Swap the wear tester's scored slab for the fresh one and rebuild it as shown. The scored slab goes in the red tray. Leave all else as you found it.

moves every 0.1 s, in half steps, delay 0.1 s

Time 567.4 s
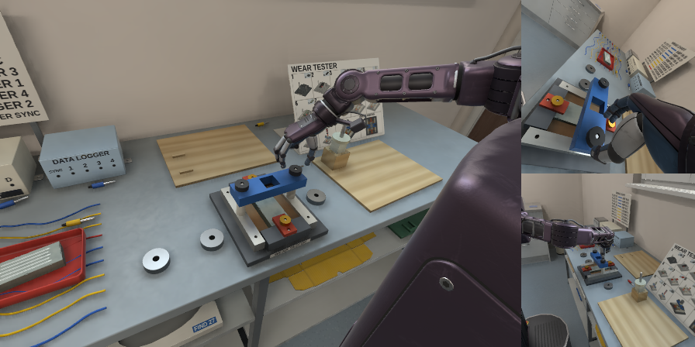C538 R527587375500600500402500483047t512510604i520569605m505569605r492534553l482533547e604526349

R424486458500464500500r500500502l500500501
R413492451500466500500l500500501
R407498447500466500500l500500501
R407500447502466500500l500500501e415502517
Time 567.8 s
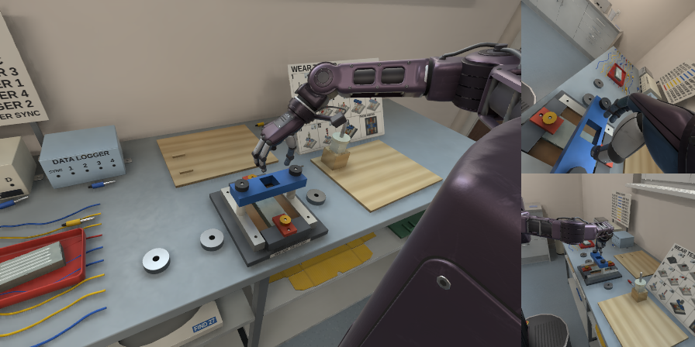C538 R513585368500600500408500460047t512510604i520569605m505569605r492534555l482533548e593527353

R419506452500466500500l500500501e415504513
R438510463500466500500
R461512476500470500500
R479512487500476502500
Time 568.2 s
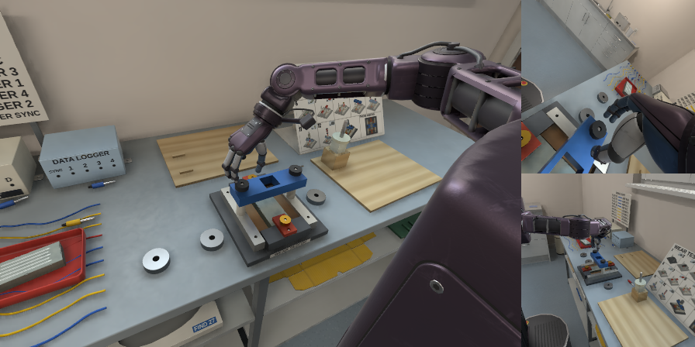C538 R498586360500600500420500440047t512510604i520569605m505569605r492534556l482533549e577528356

R494508492500486500500l501500501
R498502496
hold
hold
